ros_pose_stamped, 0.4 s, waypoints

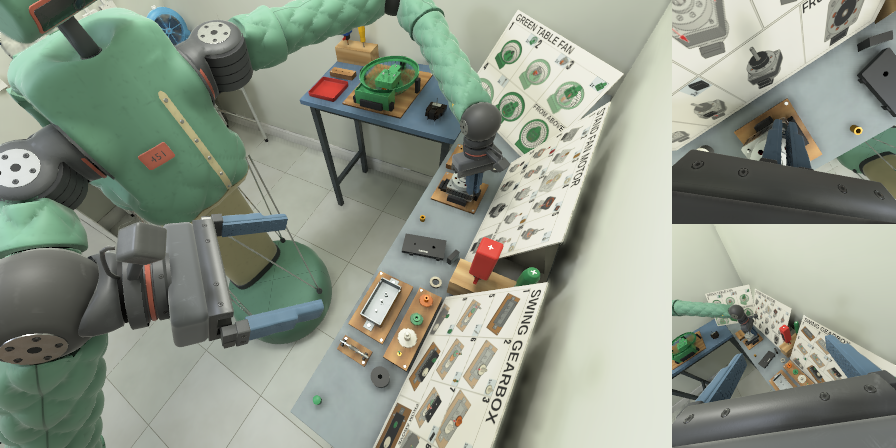R 694 -61 524, 38 79 -48, 90 -43 0, 110. L 680 495 78, 14 -10 -99, -60 -80 -1, 8. Camera 880 -112 824, -49 32 -81, 73 65 -18
right_pose: {position: {x: 0.6945, y: -0.0614, z: 0.5241}, orientation: {x: -0.726, y: -0.460, z: -0.432, w: 0.274}}
right_gripper: {position: 0.1100}
left_pose: {position: {x: 0.6802, y: 0.4947, z: 0.0776}, orientation: {x: 0.945, y: -0.315, z: 0.082, w: 0.024}}
left_gripper: {position: 0.0077}

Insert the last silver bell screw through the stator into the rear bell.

right_pose: {position: {x: 0.6945, y: -0.0614, z: 0.5241}, orientation: {x: -0.725, y: -0.460, z: -0.433, w: 0.274}}
left_pose: {position: {x: 0.6795, y: 0.4953, z: 0.0722}, orientation: {x: 0.945, y: -0.315, z: 0.082, w: 0.024}}
left_gripper: {position: 0.0000}
